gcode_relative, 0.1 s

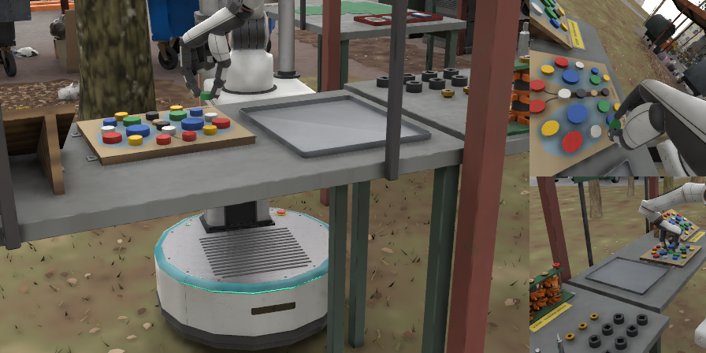R 556 -222 84, 0 0 -100, -59 -81 0, 11, tips 21 45 176, 21 91 178, 9 64 89, -14 60 80, -31 60 72. Camera 2175 -516 483, -90 24 -35, 26 96 -1

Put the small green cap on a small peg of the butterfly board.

G91 G1 X4.5 Y-20.8 Z-1.0 A0.0 B0.0 C0.0 S0.0
